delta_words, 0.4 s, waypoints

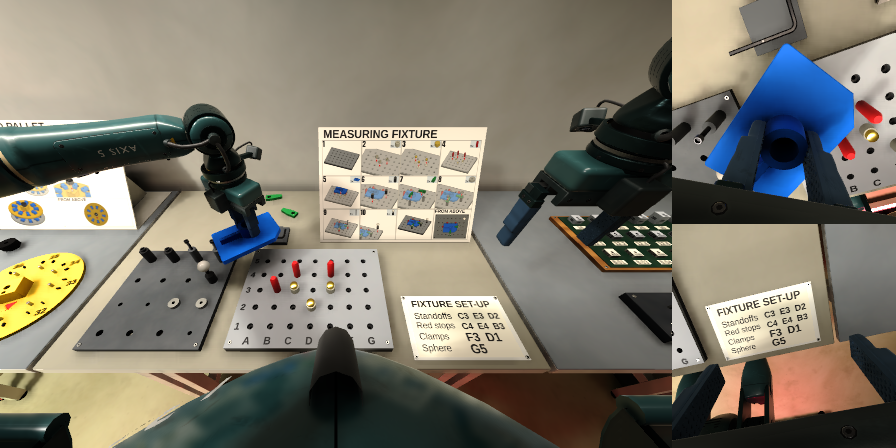R 306 236 221, 0 100 0, 100 0 0, 110. L -192 341 345, 0 100 1, 84 0 -54, 33. Base. Head 0 44. Camera 479, 0 69 72, 100 0 0

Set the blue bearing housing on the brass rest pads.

R right 0 L right 102 down 3 near 70 cw 28 close 31
